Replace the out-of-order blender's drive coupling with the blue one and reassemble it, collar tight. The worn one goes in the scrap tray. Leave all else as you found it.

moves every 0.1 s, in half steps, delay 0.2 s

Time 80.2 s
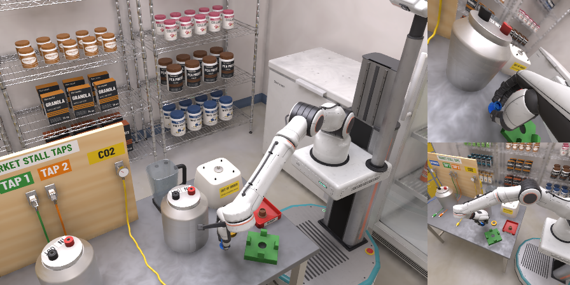C535 R509763482499600499490501599018t521546676i534586678m509585677r486560580l469560572e579653523

R502448598501484499500
R496448598503484500500
R492448596503482500500
R492448596503482500500
R492448599503484500500
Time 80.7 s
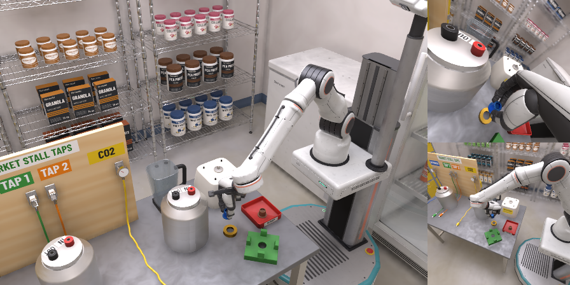C535 R510750507500600498474501597018t521546676i534586678m509585677r486560580l469560572e588631542

R492450596503484500500
R489454599503484500500
R488458600503484500500
R486464602503484500500
R483472601503486500500
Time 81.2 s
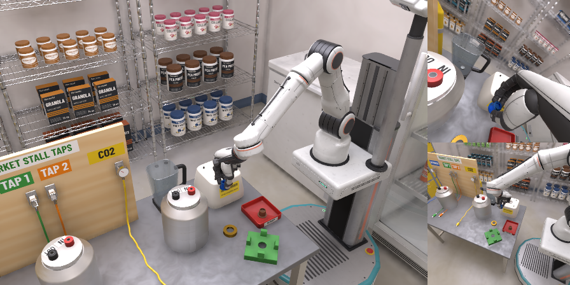C535 R508737534500600499458501591018t521546676i534586678m509585677r486560580l469560572e599619561

R482482603503488500500
R485498594501488501500i497489497m500493498r500501499
R490514570503490503500
R494528534
R497526508
